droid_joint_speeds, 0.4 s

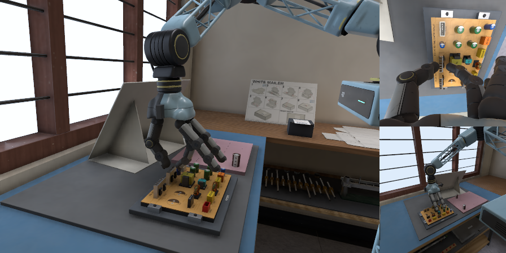R joints 18 64 61 111 -66 57 -104, 588 264 91, -9 -1 -100, -100 -1 9, 15, tips 0 -20 175, 30 121 161, 0 18 178, -30 119 162. Torso joints 598. Base. Camera 346 827 330, 33 -92 -23, -94 -35 6

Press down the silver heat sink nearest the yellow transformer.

[0.02, -0.01, 0.05, 0.08, 0.02, 0.03, -0.02, 0.90, 0.000, 0.000, 0.000, 0.000, 0.000, 0.000, 0.000, 0.000, 0.000, 0.000, 0.002, -0.003, -0.005, 0.000, 0.000, 0.000]
